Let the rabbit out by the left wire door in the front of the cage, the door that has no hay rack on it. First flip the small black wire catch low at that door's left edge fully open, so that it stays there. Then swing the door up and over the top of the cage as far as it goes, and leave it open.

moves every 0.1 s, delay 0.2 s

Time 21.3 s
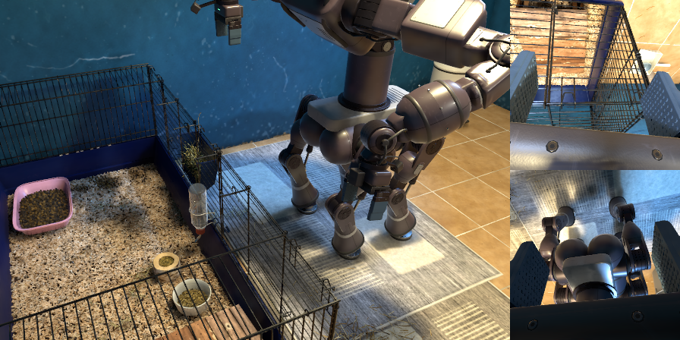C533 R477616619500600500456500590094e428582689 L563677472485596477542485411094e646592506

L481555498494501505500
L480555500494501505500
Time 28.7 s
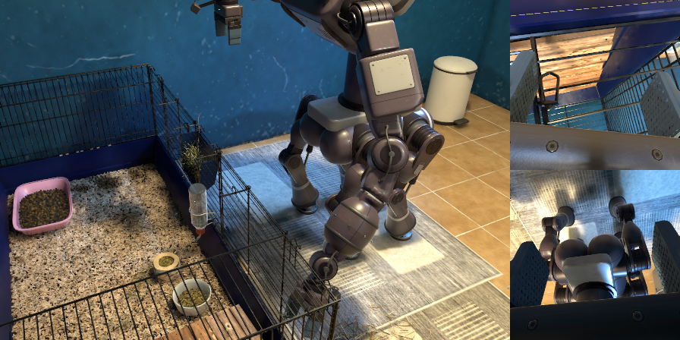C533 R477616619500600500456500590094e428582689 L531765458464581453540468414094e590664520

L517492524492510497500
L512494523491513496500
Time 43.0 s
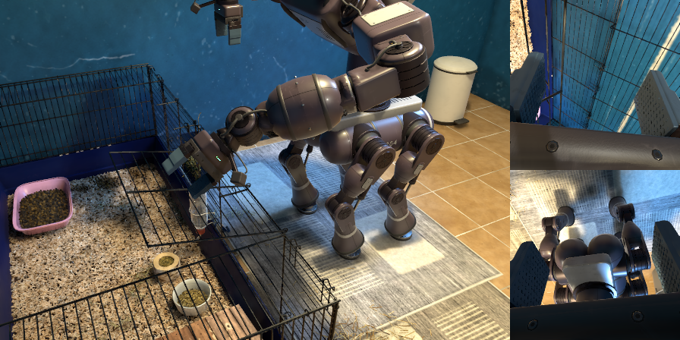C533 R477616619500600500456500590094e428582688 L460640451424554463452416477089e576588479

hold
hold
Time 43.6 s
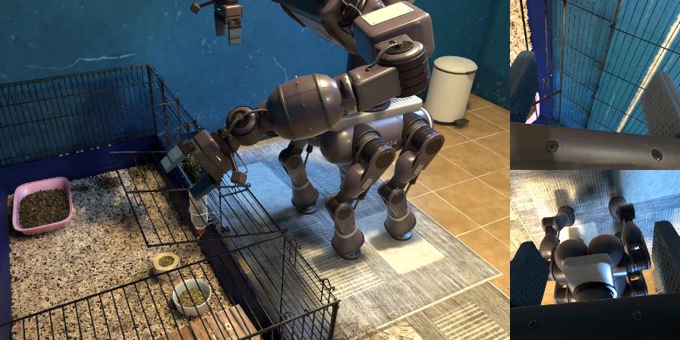C533 R477616619500600500456500590094e428582688 L459640451424553463452415477094e576588479

hold
hold
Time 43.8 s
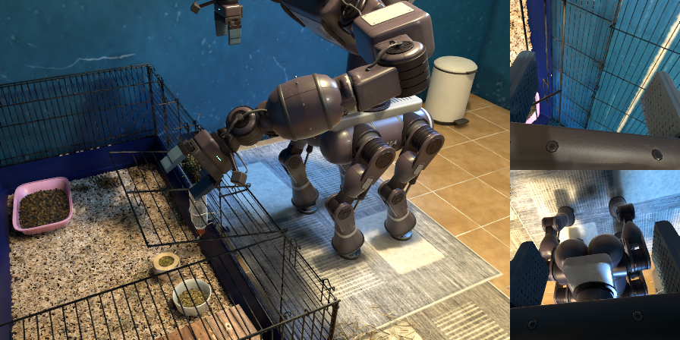C533 R477616619500600500456500590094e428582688 L459640451424553463452415477094e576588479

done
